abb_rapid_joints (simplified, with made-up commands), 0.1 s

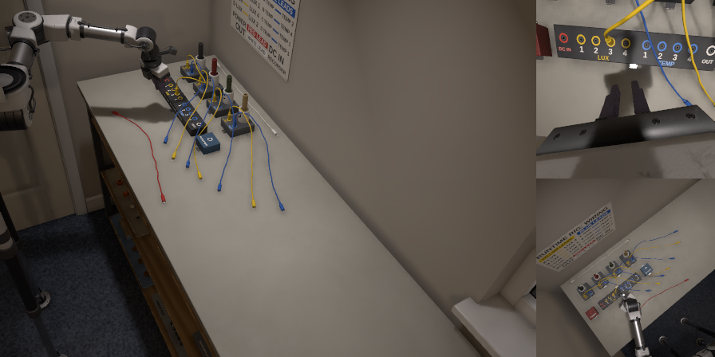R joints -74 100 94 101 -90 -75 -46, 758 219 959, 22 7 -97, 31 -95 0, 21. Torso joints 665. Base. Camera 228 -1294 2047, 42 59 -69, 86 -49 10
MoveAbsJ [-73.9,100.0,93.8,100.8,-90.0,-75.0,-45.9], v10, fine, tool0;
g_MoveTo 21.5;
Set_torso [664.9];
Set_base [0.0,0.0,0.0];

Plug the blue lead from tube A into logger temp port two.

MoveAbsJ [-69.4,100.4,94.9,95.6,-96.4,-80.6,-49.0], v300, fine, tool0;
Set_torso [667.4];
